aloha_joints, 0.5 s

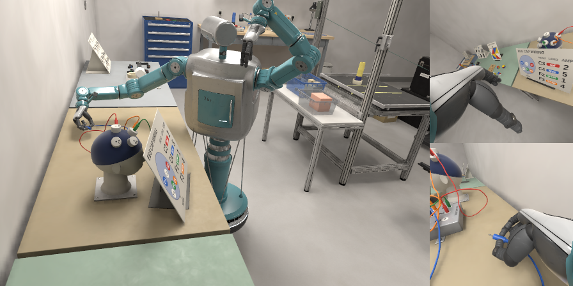R joints 15 54 29 53 97 -80 -25, 437 -580 42, 12 68 -72, 98 -17 0, 2, tips 18 34 106, 19 57 108, 7 45 63. L joints 141 40 -65 99 96 -115 61, 429 194 512, 0 0 -100, -100 0 0, 96, tips 15 12 123, 21 -106 124, 4 -106 125. Torso joints 218. Base. Camera 1728 463 793, -86 -25 -45, -31 95 8
[2.459, 0.695, -1.141, 1.721, 1.678, -2.013, 1.058, 1.00, 0.015, 0.012, 0.123, 0.021, -0.106, 0.124, 0.004, -0.106, 0.125, 0.259, 0.946, 0.508, 0.934, 1.695, -1.402, -0.432, 0.02, 0.018, 0.034, 0.106, 0.019, 0.057, 0.108, 0.007, 0.045, 0.063, 0.218, 0.000, 0.000, 0.000]

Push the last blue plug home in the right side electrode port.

[2.459, 0.695, -1.140, 1.722, 1.678, -2.013, 1.058, 1.00, 0.015, 0.012, 0.123, 0.021, -0.106, 0.124, 0.004, -0.106, 0.125, 0.245, 0.955, 0.524, 0.963, 1.700, -1.410, -0.404, 0.00, 0.019, 0.038, 0.105, 0.020, 0.052, 0.106, 0.007, 0.045, 0.063, 0.218, 0.000, 0.000, 0.000]
